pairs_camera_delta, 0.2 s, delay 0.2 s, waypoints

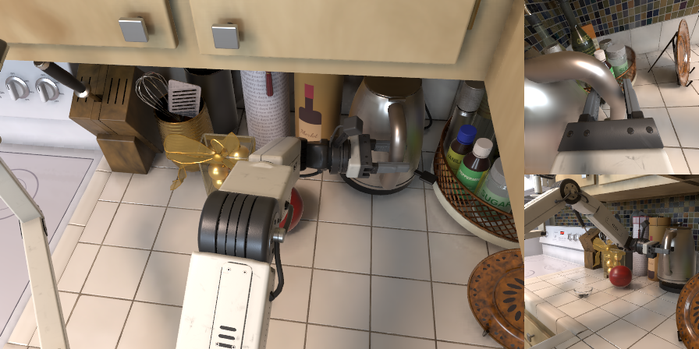R 241 -30 797, 100 3 -5, -6 83 -55, 33. Camera 1740, -7 -64 -77

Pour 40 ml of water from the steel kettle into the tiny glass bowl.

position x=-8 y=+14 z=-29 rotation rx=+1.8 ry=-0.3 rz=-0.2 grip=-10
